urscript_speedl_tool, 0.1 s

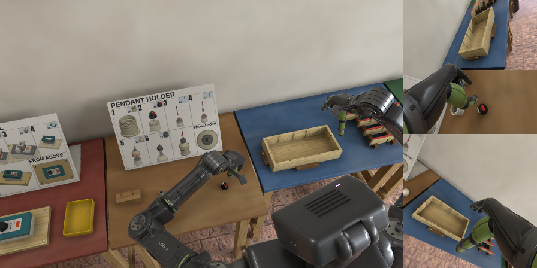R 411 848 679, 0 100 0, -22 0 98, 96, tips 15 -12 123, 21 106 124, 4 106 125, -13 107 122, -28 104 102. L 84 1061 602, 1 100 1, -64 1 -77, 18, tips 15 -23 124, 15 -70 126, 6 -44 74, -10 -40 66, -22 -39 59. Base. Camera 1137, -4 80 60, 100 4 0

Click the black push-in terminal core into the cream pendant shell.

speedl(in_tool([0.000, 0.000, 0.000, 0.00, 0.00, 0.00]), a=5) # right
rq_move(0) # right
set_thumb([0.000, 0.000, 0.000]) # right
set_index([0.000, 0.000, 0.000]) # right
set_middle([0.000, 0.000, 0.000]) # right
set_ring([0.000, 0.000, 0.000]) # right
set_little([0.000, 0.000, 0.000]) # right
speedl(in_tool([-0.059, 0.134, 0.078, 0.00, 0.00, 0.00]), a=5) # left
rq_move(206) # left
set_thumb([0.000, 0.000, 0.000]) # left
set_index([0.000, 0.000, 0.000]) # left
set_middle([0.000, 0.000, 0.000]) # left
set_ring([0.000, 0.000, 0.000]) # left
set_little([0.000, 0.000, 0.000]) # left
set_base([0.000, 0.000, 0.00])
